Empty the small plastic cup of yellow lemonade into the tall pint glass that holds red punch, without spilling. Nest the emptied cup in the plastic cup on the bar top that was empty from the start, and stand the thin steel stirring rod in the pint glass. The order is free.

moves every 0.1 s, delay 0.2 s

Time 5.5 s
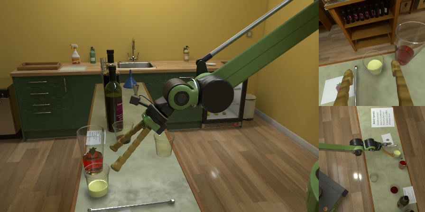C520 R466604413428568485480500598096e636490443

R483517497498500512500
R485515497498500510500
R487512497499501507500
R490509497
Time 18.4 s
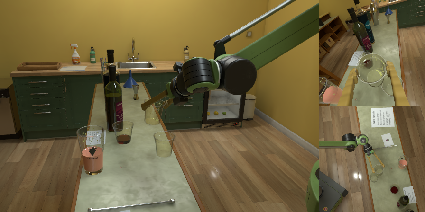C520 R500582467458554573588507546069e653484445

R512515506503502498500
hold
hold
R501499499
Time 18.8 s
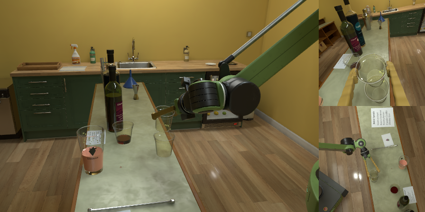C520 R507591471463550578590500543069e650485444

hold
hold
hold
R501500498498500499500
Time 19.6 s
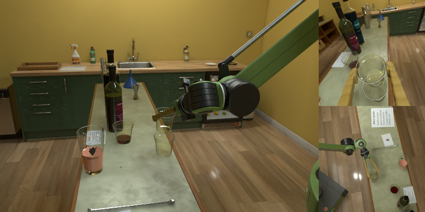C520 R507592471464554576590500543069e651485445

R501511496492500496500
R501516496494500497500
R501520498
R501521499
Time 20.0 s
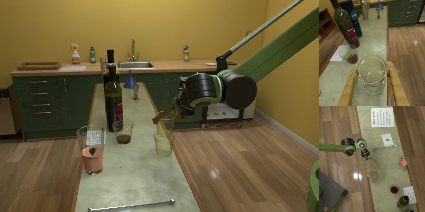C520 R507596470467564569590500543069e650485445

R501520499499500500500
R501516498
R502511499
R501507499
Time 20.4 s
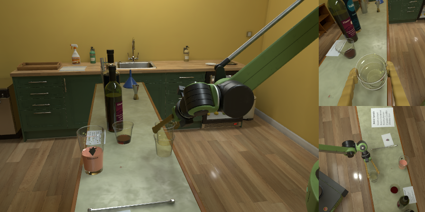C520 R507605470467565568590500543069e645487444

R501504499500500500519
hold
hold
hold
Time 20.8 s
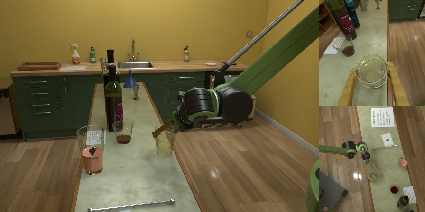C520 R507608470467566568590500543070e644487444

hold
hold
hold
hold
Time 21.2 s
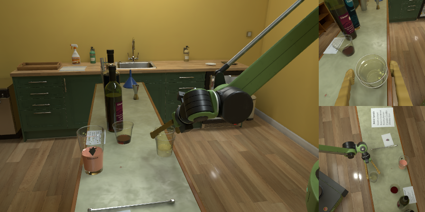C520 R507608470467566568590500543088e644487444

R503498494
R506497488
R509495480500500499500
R510494472499498499500
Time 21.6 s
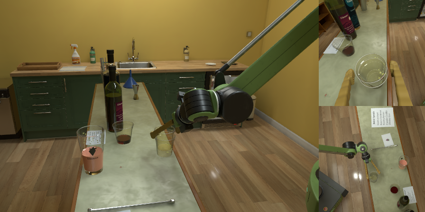C520 R508608468467566568590500543088e645487444

R508495463498494496500
R505496457497489493460
R497500454495481490460
R491503452493475488460
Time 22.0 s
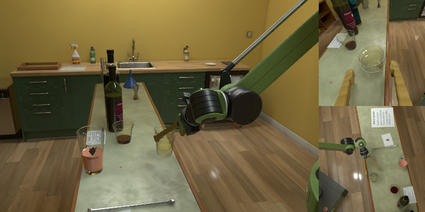C520 R511606456466568565588497548088e649486442

R488506453492470487460
R487508452492467488460
R487510452492465490460
R486511451492464492467
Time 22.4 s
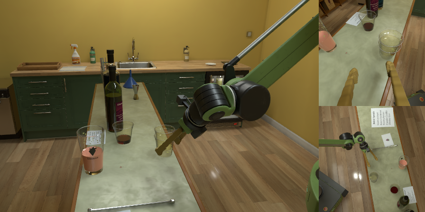C520 R507608436459580544563489577063e651485441

R485512450492464494500
R485513450493465496500
R485514452494469499500
R485517455494475500500
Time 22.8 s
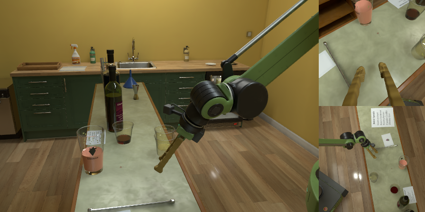C520 R501613416454588514517493598027e648486441

R487517463496484500500
R490516472497491500500
R494512482
R498508492499498501500
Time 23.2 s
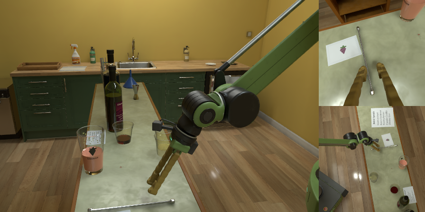C520 R495620399453588495486499599025e640489437

hold
hold
hold
R501500500
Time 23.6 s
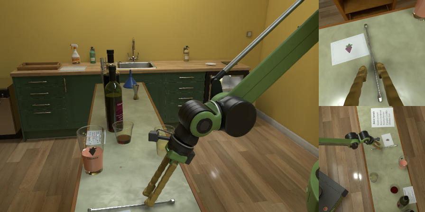C520 R493623396453588492483500599025e638490436

R500503500500501500500
R500504501
R500504500
R500504500
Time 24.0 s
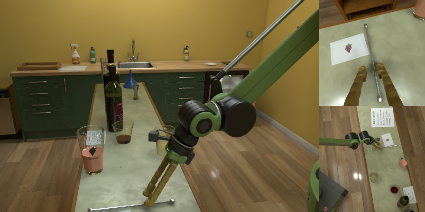C520 R493624396453588492484500599025e637491436

R500504500
R501504499
R502503499
R501502499
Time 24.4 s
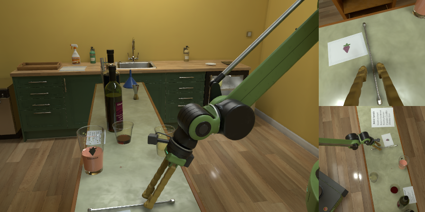C520 R493626397453588492484500599025e636491436

R500502499
R501502499
R501502499
R501502499
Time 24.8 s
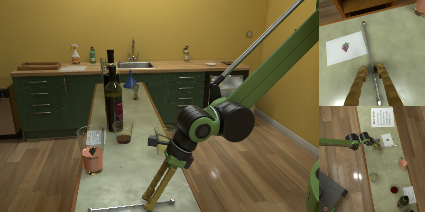C520 R493628397453588492484500599025e635492435

R501502499
R501499499
hold
hold
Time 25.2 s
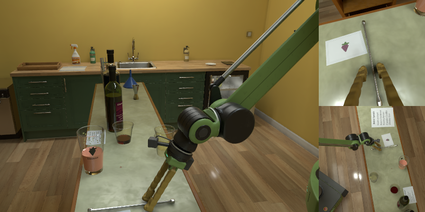C520 R493628397453588492484500599025e635492435

hold
hold
hold
R501500499
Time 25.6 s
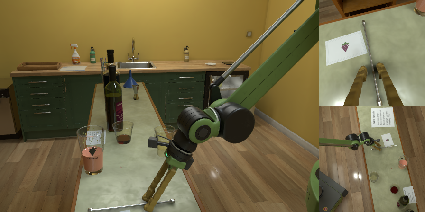C520 R493628397453588492484500599025e635492435

R501501499500500500475
hold
hold
hold
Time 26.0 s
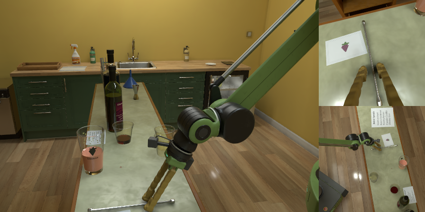C520 R493628397453588492484500599025e635492435

hold
hold
hold
hold
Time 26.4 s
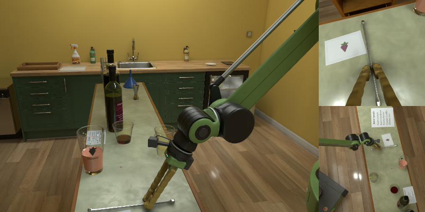C520 R493628397453588493484500599005e635492435

hold
R501497498
R501491499
R501482499
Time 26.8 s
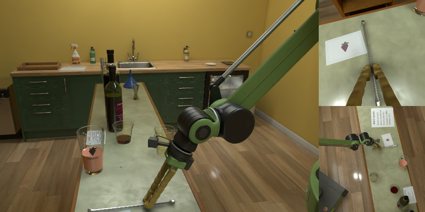C520 R493628397453588492484500599004e635492435

R501476499
R501483499
hold
hold
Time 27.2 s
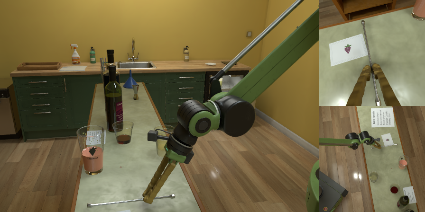C520 R493621397453588492484500599004e639490437

R501499499
R501497499
R501493499502499499500
R500486500503496499500
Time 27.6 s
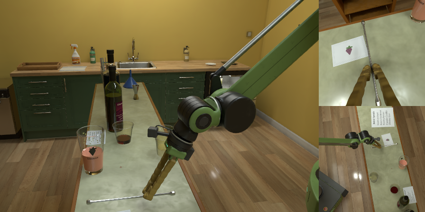C520 R493621397453588492484500599004e639490437

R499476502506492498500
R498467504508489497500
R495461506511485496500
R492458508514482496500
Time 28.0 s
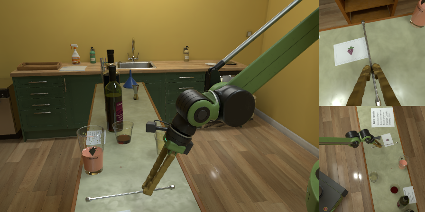C520 R492613398456590494476495597004e642488438

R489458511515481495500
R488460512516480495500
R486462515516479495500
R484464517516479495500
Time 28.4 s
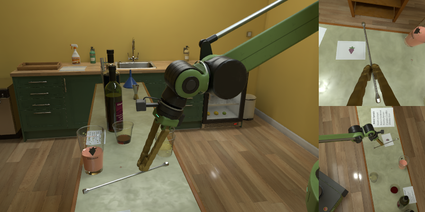C520 R488596402464593502451480585000e642488439

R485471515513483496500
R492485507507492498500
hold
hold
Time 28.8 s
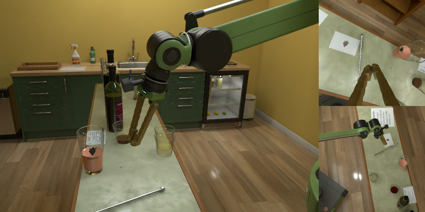C520 R482583408469594511429469564000e638490438

R504502499497501501525
R507507499493503502500
R510518498488506504500
R512529495483508505500
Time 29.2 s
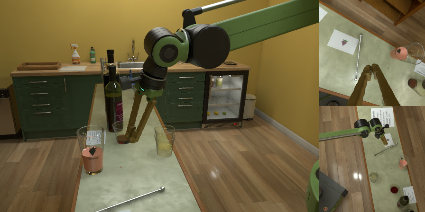C520 R482584408469595510430470565000e640489439

R512540494479510506500
R511547495477511506500
R508552495479510506500
R505551495483508505500
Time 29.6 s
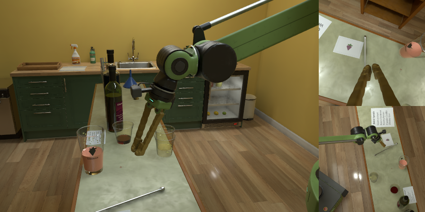C520 R487598407461592490441484579009e644487443

R503544495488505503500
R501535496493503501500
R500524498
R500514498
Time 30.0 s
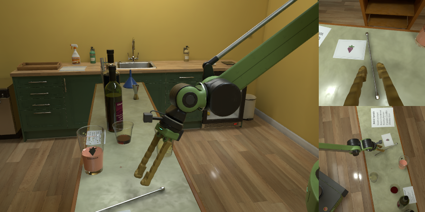C520 R488618405453584474450499587025e637490443

R501505498
hold
hold
hold
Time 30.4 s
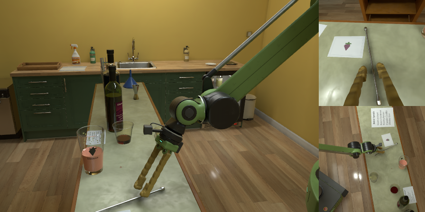C520 R488624405453584474451500587025e635491442

R501500499
R500502499
R500504499
R500505499
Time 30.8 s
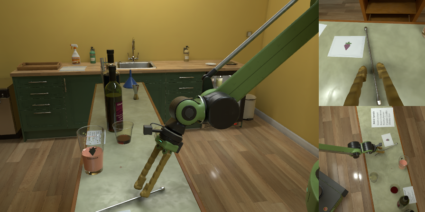C520 R488624405453584474451500587025e634491442

R500504499
R500504499
R501503499
R502502499
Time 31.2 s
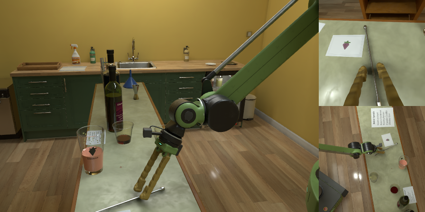C520 R487626405453584474451500587025e633492442

R502502499
R501502499
R500502499
R501502499
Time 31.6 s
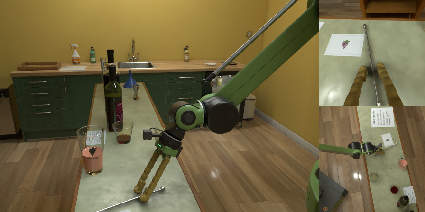C520 R488628405453584474451500587025e632492442

R501499499
hold
hold
hold
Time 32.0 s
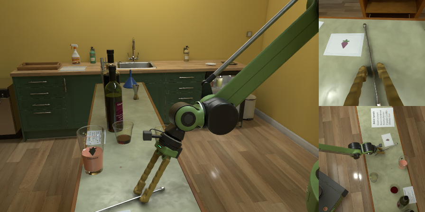C520 R488628405453584474451500587025e632492442

hold
hold
R501500499
R501502499500501500475
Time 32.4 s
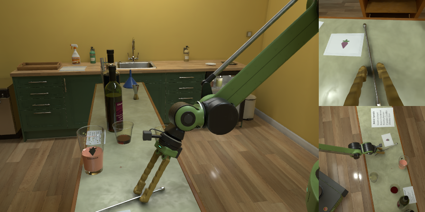C520 R488628405453584474451500587025e632492441

hold
R501502499500500500500
hold
hold
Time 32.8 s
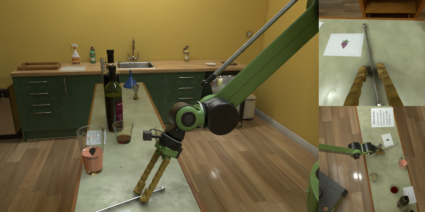C520 R488628405453584474451500587025e632492441

hold
hold
hold
hold
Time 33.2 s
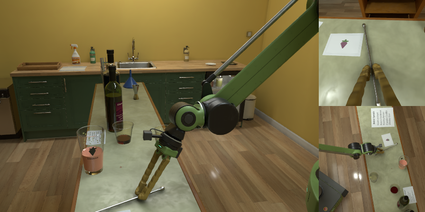C520 R488628405453584474451499587005e632492442

hold
R501501497
R501497497
R501491498
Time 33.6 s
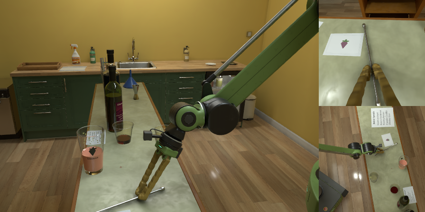C520 R488628405453584474451500587004e632492442

R501482499
R501476500
R501482499
hold
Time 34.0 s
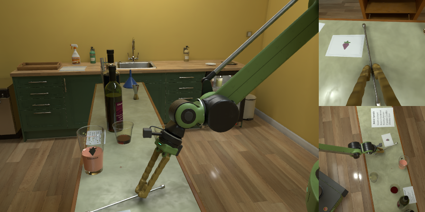C520 R488623405453585474451500587004e635491442

hold
hold
R500494500501499500500
R500487500503497500500
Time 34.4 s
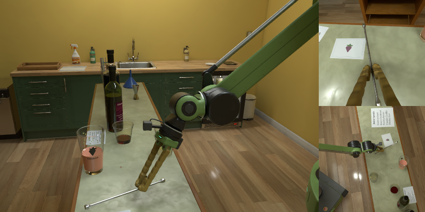C520 R488621405453584474451500587004e636490442

R499479502507494500500
R498472503510492500500
R497466505512490500500
R497463506513488500500
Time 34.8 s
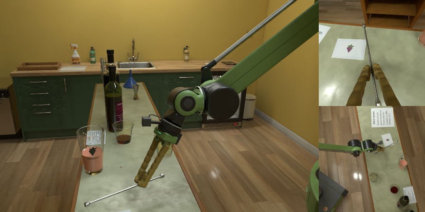C520 R487614406455586477446494584004e640489443

R495463507514487501500
R494466508514488501500
R493468509514488500500
R493469510514488500500
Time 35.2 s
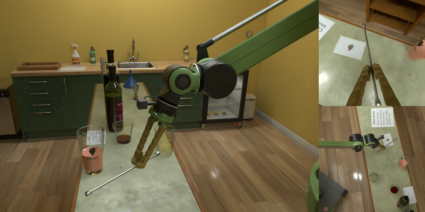C520 R485600409459590486432480571004e643487443

R491470511514487500500
R490471513514487500500
R489472514515488500500
R488473515515488501500
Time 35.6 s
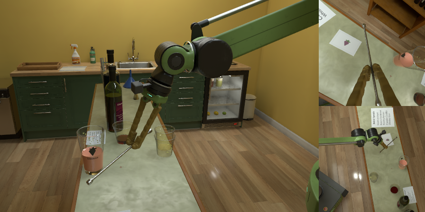C520 R481587414461592498421468552004e643488443

R488473515514488501500
R488473516514488500500
R486475517515488500500
R486476517515487500500
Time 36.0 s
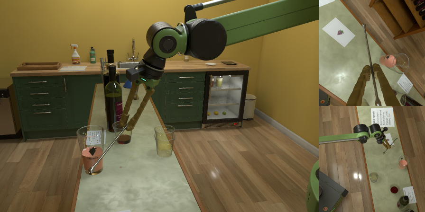C520 R476576420461592510413460529004e641488442

R486476518514487501500
R485476519514488501500
R484478519514488500500
R483479519515488500500
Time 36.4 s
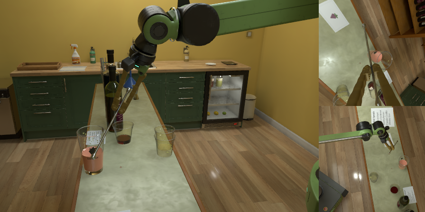C520 R469566428459589521410457504004e638490442

R483480520515487500500
R484480521515487500500
R483482522514488501500
R481484522514488501500
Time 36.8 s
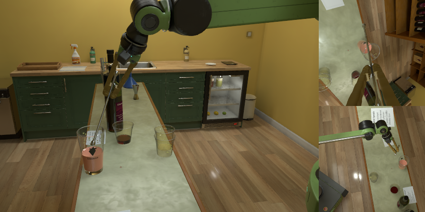C520 R462557437455584531411460478004e634491442

R481486521515487500500
R482488521515487500500
R484491520513489501500
R487493517511491501500
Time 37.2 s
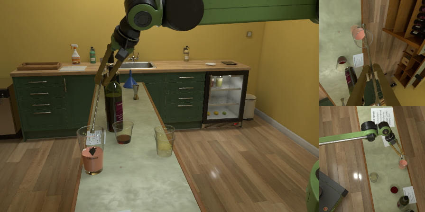C520 R453551447449577539417468454004e631493443

R490495511508493500500
R494496506505496500500
R498497502502498500500
hold
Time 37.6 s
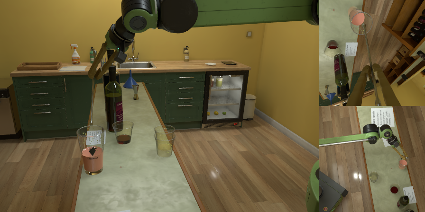C520 R448549453444571543423475441004e629493444

hold
hold
R501504498
R501510498
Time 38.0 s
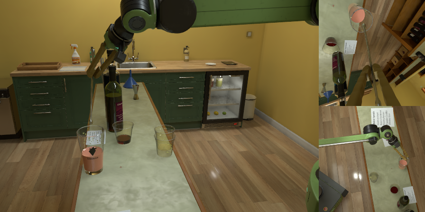C520 R447549454443570543424476440004e629493444

R501520496
R501528495
R501537494
R501542493
